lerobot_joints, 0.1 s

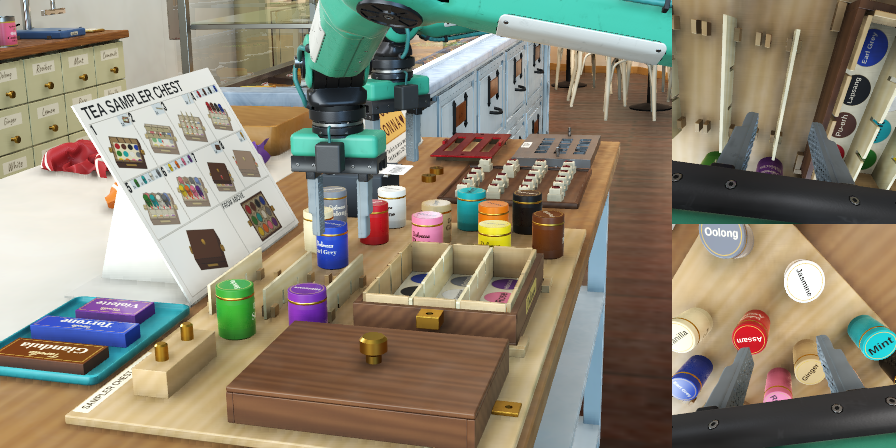R joints 95 49 -98 90 -87 85 -102, 643 -314 137, 0 1 -100, -61 -79 0, 61. L joints 104 12 -115 83 107 -70 -25, 626 6 112, 0 0 -100, -100 0 0, 49. Torso joints 556. Base. Camera 231 1196 451, 31 -92 -26, -95 -31 -3
{"right_j1.pos": 94.6, "right_j2.pos": 49.1, "right_j3.pos": -97.8, "right_j4.pos": 90.2, "right_j5.pos": -86.8, "right_j6.pos": 85.5, "right_j7.pos": -101.5, "right_grip.pos": 56, "left_j1.pos": 103.7, "left_j2.pos": 12.2, "left_j3.pos": -115.1, "left_j4.pos": 83.1, "left_j5.pos": 106.8, "left_j6.pos": -70.0, "left_j7.pos": -24.8, "left_grip.pos": 45, "t1.pos": 556.1, "forward.pos": 0.0, "left.pos": 0.0, "turn_left.pos": 0.0}

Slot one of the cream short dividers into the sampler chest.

{"right_j1.pos": 94.6, "right_j2.pos": 49.1, "right_j3.pos": -97.8, "right_j4.pos": 90.1, "right_j5.pos": -86.8, "right_j6.pos": 85.5, "right_j7.pos": -101.6, "right_grip.pos": 56, "left_j1.pos": 102.1, "left_j2.pos": 12.0, "left_j3.pos": -115.6, "left_j4.pos": 82.7, "left_j5.pos": 105.6, "left_j6.pos": -69.0, "left_j7.pos": -24.7, "left_grip.pos": 15, "t1.pos": 556.1, "forward.pos": 0.1, "left.pos": 0.2, "turn_left.pos": 0.0}
